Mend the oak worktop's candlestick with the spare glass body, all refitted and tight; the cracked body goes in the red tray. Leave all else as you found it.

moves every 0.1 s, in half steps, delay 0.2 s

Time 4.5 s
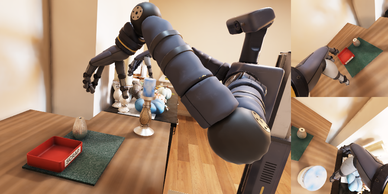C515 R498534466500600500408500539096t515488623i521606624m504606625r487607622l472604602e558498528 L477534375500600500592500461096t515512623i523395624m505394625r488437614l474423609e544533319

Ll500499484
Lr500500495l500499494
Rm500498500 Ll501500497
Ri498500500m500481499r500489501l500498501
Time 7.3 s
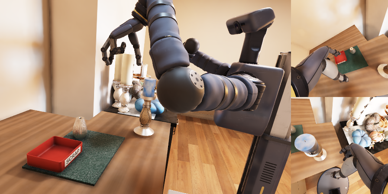C515 R535545465494591458445532577051t515501625i515590626m506544574r490540566l478539560e567499543 L484513401509599511600492495085t515504625i523405627m506403625r490460566l479461560e521518338

R489552477500522528500t500504500e479476449 L512478533488480501500t500486501i500498499m500507500r500500498l500500498e509422523
R485558479500518530500t500501500i500499500e474490446 L514476535488478501500t500499500i501496498m500501500r499500500l501500500e512414529
R481564483500512534500t501507500i501492500m500500499r500500499l500500499 L515474539486474501500t500502499i501497498m500500501l500500501e515406539
R479568485500508534500t500502500i500499500m501500500r500500499 L517476543484472501500t500503499i501497498m500499500r500500501l500500501e521402549
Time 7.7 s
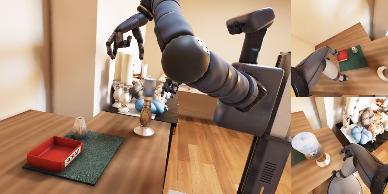C515 R533555460470588462456522587044t515506625i515586625m506544574r490540566l478539560e561496534 L487509407508600504599492510078t515499625i523405627m506406625r490460566l479461559e522503342

R477570488498506534500t500507500i500493500m500500499 L519478547482470501500t500492500i500495499m500506500r500500499l500500499e526400560
R477572490498502536500t500499500i500504500m500500501r500500501l501500500e463562455 L519482547484468501500t500499500i500494498m500502500r501500500l501500500e530404568
R478572493498498536500t500498500r500500501e466592470 L521484547484466503500i500502498m500501500e533412576
R478572495498496534500e475608484 L523490548484468503500t500502500l500500501e535424582
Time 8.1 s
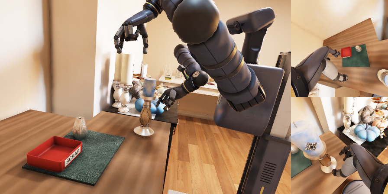C515 R526571456444575464457511590036t515511625i515580626m506544573r490540565l478539559e552505520 L491503417508599493594495534073t515495625i523404627m506409625r490460566l479461559e528477356

R478570497498496532500e484610493 L523496550486468503500m500501500e536432587
R486550499498496524500e494580498 L525504552490466503500t500494501i500494500m500504500r499500499l500500499e534444586
R494522500e498538500 L528512554492466505500t500486500i500499501m500507499r499500497l500500498e528456588
L532528554496466506500t500499500i500501500m500501500r499500500l501500500e519472581
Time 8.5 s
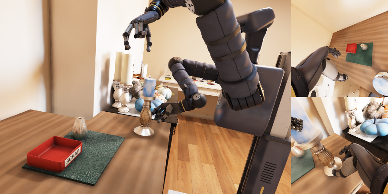C515 R521585454429559461453501588041t515508625i515585625m506544574r490540566l479539559e548526517 L495501427508598484583502556073t515497625i523408626m506409625r491460566l479461560e536462375

L536544557502466506500t500494500i500508500m500502500r500500499l500500499e507486573
L536562555507470509500t500508499i500503498m500496500r500500502l500500501
L537576551513474511500i500502499m500497500
L535578540519480511500
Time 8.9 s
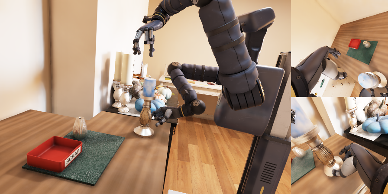C515 R521586454428557461452500588041t515508625i515585625m506544574r490540566l479539559e548527517 L502507438508598484568507573065t515490625i523408626m506413625r490460565l479461559e538458387

L530574530521488511500t500503500
L521552517516494507500
L508522507508498503500
hold
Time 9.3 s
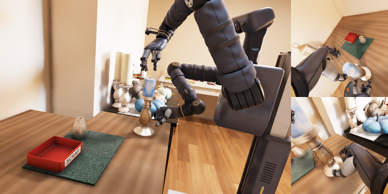C515 R521587455428557461452500588041t515508625i515585625m506544574r490540566l479539559e548527518 L509523447501600496555502583071t515496624i523410625m506410625r490460566l478461559e537459393

L500498500
hold
hold
R498500498 L500504500t500499500m500501500
R486506493e500518502 L500520502t500496500i500502500m500502500r500500499e500500506
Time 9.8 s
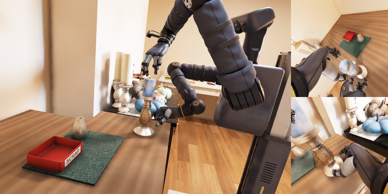C515 R521586454428557461453500588041t515508625i515585625m506544574r490540566l479539559e548527518 L510526448500600500555500584072t515497624i523410625m506410625r490460566l478461559e536460393

R475512486e504538504 L500536502500498500500t500491500i500504500m500504500r500500498l501500498
R467516484e504542504 L500546502t500497500i500501500m500501500r500499500l501500500
R467516484e504540500 L498546502t500493500i500504500m500505500r500500499l500500499
R471514484e504536500 L500534500t500499500i500501500m500501500r500500501l500500501
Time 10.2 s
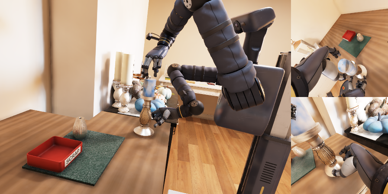C515 R518588453428557461453500588041t515508625i515585625m506544574r490540566l479539559e548531518 L510530449500600500554500584066t515493624i523412625m506412625r490460565l479461559e536460395

R479512489e504530498 L500522500t500493500i500504500m500504500r500500499l500499500
R488508495 L502510500t500502500i500502500m500501500r500500501l500500501
L502504500
hold
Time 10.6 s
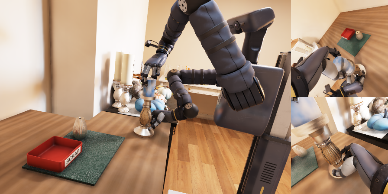C515 R512591450428558461453500588041t515508625i515585625m506544574r490540566l479539559e549539518 L510538449500600500554500584058t515488624i523415625m506415625r490460565l479461559e533462397

Lt500496500i500504500m500504500
Li500505500m500505500
L500498500m500505500
Lt500501500i500501500m500501500
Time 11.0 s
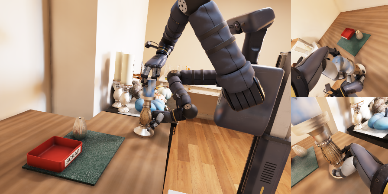C515 R511591450428557461453500588041t515508625i515585625m506544574r490540566l479539559e549539518 L510539449500600500554500584057t515489624i523417625m506417625r490460566l478461560e533462397

Lt500494499i500503499m500503499r500500499l501500499
Lt501486498i500506499m500505498r500500497l501500497
Lt501481497i500508499m500508498
Lt501483498r500500497l501500497
Lt501482497i499509499m500509498r500500497l501499497
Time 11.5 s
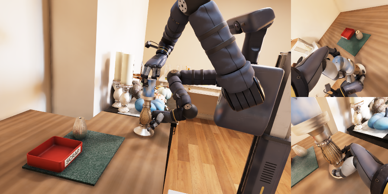C515 R511591450428557461453500588041t515508625i515585625m506544574r490540566l479539559e549539518 L510539449500600500554500584050t515485624i524420625m506420625r490460564l479461558e533462397

Li499510499
Lr500500497l500500498
L500496500r500499497l500500498
L500480500
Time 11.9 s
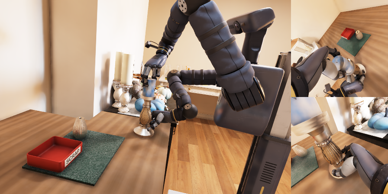C515 R511591450428557461453500588041t515508625i515585625m506544574r490540566l479539559e549539518 L510539449500600500554500584049t515485624i524421625m506420625r490460560l479460554e533462397

L496464500
L476460500r500499498l500499498
L452468503
L424486503
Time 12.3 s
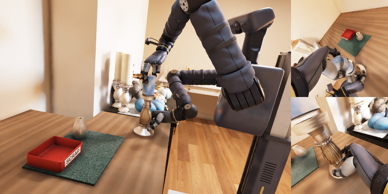C515 R511591450428557461453500588041t515508625i515585625m506544574r490540566l479539559e549539518 L509534449500600500554500584049t515485624i524421625m506420625r490459558l479460553e534462396

L405506506r499499499l500499499
L405534506e465532520
L416556504e464536524
R502502500 L432574503e462540522
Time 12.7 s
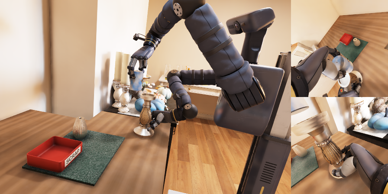C515 R511591450428557461453500588041t515508625i515585625m506544574r490540566l479539559e549539518 L492532450501600500554500584049t515485624i524421625m506420625r490458556l478459551e530465396

R502506500 L444586502e453554515
R500508498 L458596503e449564509
R500510498 L468600502e450572505
R500510500 L478600501e456570503
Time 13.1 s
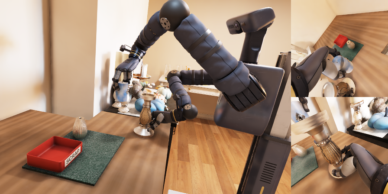C515 R511592450428557461453500588041t515508625i515585625m506544574r490540566l479539559e549539518 L478549450501600500554500584049t515485624i524421625m506420625r490458556l478458551e521475401

R502508500 L486598501e460572503
R502508500e498498494 L492588501e466566502
R500508500e499498492 L496572500
R500510500e498498496 L498556500
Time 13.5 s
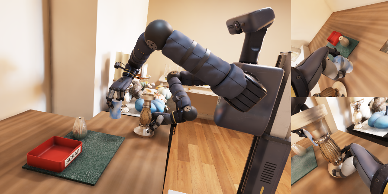C515 R511594449428557461453500588042t516508625i516586626m506544574r490540566l479539559e549540517 L473573451500600500554500584049t515485624i524421625m506420625r490458556l478458551e509494402

R500512500t498500500i498499500e498500494 L500544500
L500532500
R500510500500502498500t496500500 L500522500t502487498i499507499m500507499r500499500e492522495
Rt497501500 L500512500t501496500i500502500m500502500
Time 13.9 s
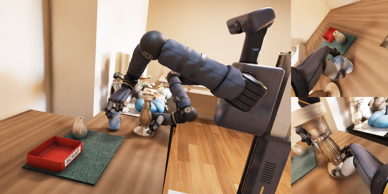C515 R511595449427557461452500588042t517508625i517586626m506544574r490540566l479539559e549539517 L473583451500600500554500584049t515485624i524421625m506420625r490458556l478458551e507500404

Rt498505500i499494500m500500499r500500499 L498504500t500501500i500499500m500499500r500501500
Rt498510500i499490500m500500497r500500497l500500498 Lt500502500i500498500m500497500r500501500
Rt498513499i499486499 Lt500503500i500496500m500496500
Rt498511499i499487499m500500497r500500497l501500497 Lt500503500i500496500m500496500
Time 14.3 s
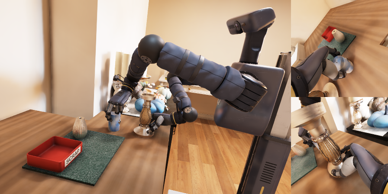C515 R511595449427556462453499588041t518509625i517586626m506544574r490540566l479539559e549539516 L473585451500600500554500584052t515487624i524420625m506419625r490458556l478458551e506502403

Rt498510499i499489499m500500497r500500497 Lt500503500i500498500m500499500r500500501l500500501
Rt498507500i499492500m500500497r500500497l501501498 Li500499500r500500503l501502503
Rt497505500i498494500m500500497r500500497l500500498 Lm500500501r500501504l501502505
Rt497503500i498496500m500500497l500500498 Lm500499500r500501507l500501503
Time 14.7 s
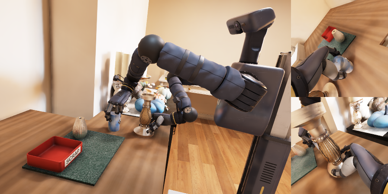C515 R511595449427556462453499588040t518509624i517585625m506544569r490540562l479539556e549540516 L473585451500600500554500584059t515490624i524416625m506416625r490458557l478459552e506502403

Rt497502500i498497500r500501499l500501499 Ll500500502
Rt497501500i498498500m500500501l500501500 Lr500500504l500500503
Rm500500502r500501502l500500502 Lr500500502l500500503
Rt497503500i498497500 L500496500t500504500i500496500m500497500r500500502
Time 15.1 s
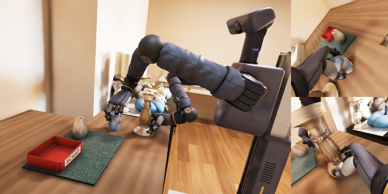C515 R511595449427556462453499588041t518508625i517585626m506544567r490540560l479540554e549540516 L473585451500600500554500584060t515490624i524416625m507415625r490459564l478460555e506502403

Rt497505500i498495500l500500501 L500478500t500512500i500488500m500488500l500500502
Ri498494500m500500499r499501499l500500499 L498458500500502500500l501500501
Rr499501498 L498440500500510500500l501500501
Rm500500498l500500498 L502430500500520500500
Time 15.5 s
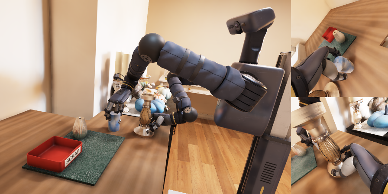C515 R511595449427556462453499588041t518508625i517586626m506544569r490541562l479540556e549540516 L473582451500600500554500584075t515498624i524408625m507408625r490459566l478460559e506501403

L506428498500528500500l500501501
L512430499500536500500e518452463
L518434499500538498500e521454459
L524436500500538500500e521460457
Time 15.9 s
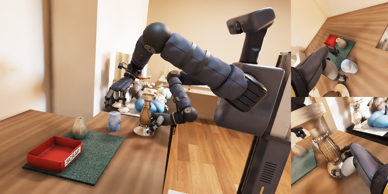C515 R511595449427556462453499588041t518508625i517585626m506544567r490542560l478540554e549540516 L474567451500600500567500574084t515503624i524404625m507403625r490459566l479461559e509493397

L532442498500538500500e521466455
Rt497504500i498495500 L538446497500538500500
L546450497500538498500
L552456497500538498500
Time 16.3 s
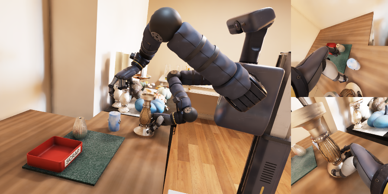C515 R511595449427556462453499588041t518508625i517585626m506544567r490542560l478540554e549539516 L480553450500600500586500552084t515503624i524404625m507403625r490459566l478461560e514484388

L558466498500538500500
L562474496500538500500
L564484496500538498500e518488463
L564492496500538498500
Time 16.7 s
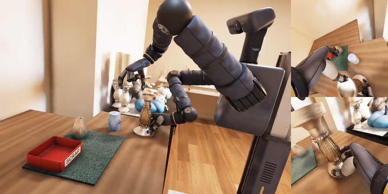C515 R511595449427556462453499588041t518508625i517585626m506544567r490542560l478540554e549539516 L492544450499600500597501525084t515503624i524404625m507403625r490459566l478461560e518480378

L562508496500536500500
L556524498500534500500
L536538498500526498500
Rt497505500r500500499 L516546501500518498500t500496500i500504500m500504500
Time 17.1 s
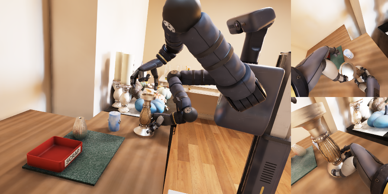C515 R511595449427556462453499588041t518508625i517585626m506544567r490542560l478540554e549539516 L508545449499600500600501494084t515503624i524404625m507403625r490459566l478461560e521479369

L502540500t500491501i499505501r500500499l501500499
L498526500t500496500i500503500r500501500l501500500
L498514500t500491500i500505500m500505500r500500499l500499499
Lt500502500i500500499m500501500r500500501l500499500
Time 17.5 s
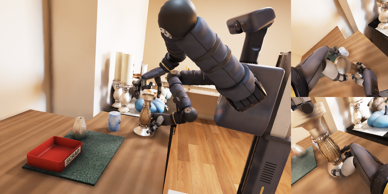C515 R511595449427556462453499588041t518508625i517585626m506544567r490542559l478540553e549539516 L510552449500600500599500486075t515497625i524408626m507407625r490460566l479461559e519482368

Li500499500
Lt500501500i500504500m500504500l500500501
Lt500501499i500506500m500505500
Lt500502500m500505500
Lt500495500m500502500r500500499
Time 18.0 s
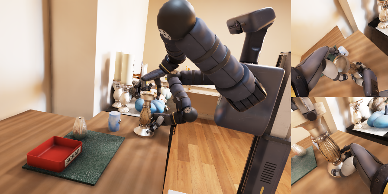C515 R511595449427556462453499588041t518509625i517585626m506544567r490542559l478540553e549539516 L510553449500600500599500486073t515497625i524410625m506409625r490460567l479460559e518483369

Lt501481500i499509500m500508499r500500497l501500498
Lt501468497i499515500m500514498l501500497
Lt502467496i499517499m499516497r500500497
Lt501467495i499519499m499518497r500500497l501500497
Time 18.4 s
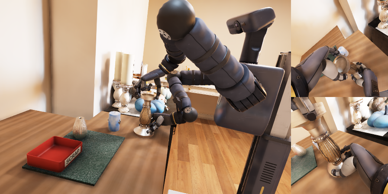C515 R511595449427556462453499588041t518509625i517585626m506544567r490542559l478540553e549539516 L510553449500600500599500486067t515494625i524413625m506412625r490460566l479461559e518483369

Lt501469495r500500497
Lt501471495i498517498m500516497r500500497l500500498
Lt501472496r500500497l500500498
Lt501474497i499515499m500514498l500500498
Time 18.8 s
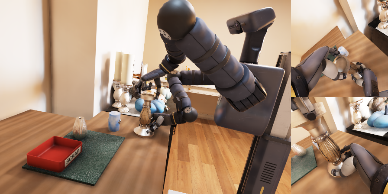C515 R511595449427556462453499588041t518509625i517585626m506544567r490542559l478540553e549539516 L510553449500600501599500487064t515493625i524414626m506414625r490460562l479461556e518483369

Lt501477498i499513500m500512499r500499497l500499498
L500500500498498498500t500482499i499510500m500509499l500499498
L500502500498482498500t500485499i499509500m500508499e504484524
L498502502500460500500t500487500r500499499l500499499
L498500502500438500500t500486500l500499499
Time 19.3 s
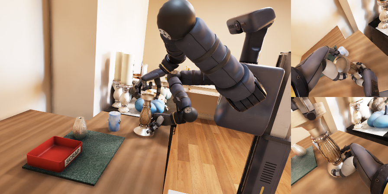C515 R511595449427556462453499588041t518508625i517585626m506544567r490542559l478540553e549539516 L510553449500600500599500489065t515493625i524414626m506413625r490459558l479460552e518481371

L498502502500422498500t501483499i499510500m500510499r499499499
L498502502500416498500t502479498i499511499m500511498r499499499e505480580
L498502502500416500500t502481499i499510500m500509499
L500500502498430500500t501494500i500503500m500503500r501500500
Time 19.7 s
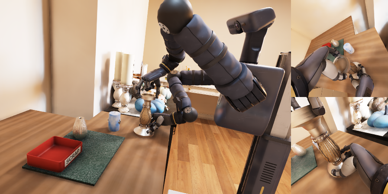C515 R511595449427556462453499588041t518508625i517585626m506544567r490542559l478540553e549539516 L510553449500600500593500536065t514494625i524414626m506413625r490458557l478459551e519477386

L498502502500448498500t500501500i500499500m500499500
L498502500500472498500t500503500i500498500m500498500
L498500500500494500500t501504500i500497500m500497500
L498502500500524500500t501504500i500497500m500497500
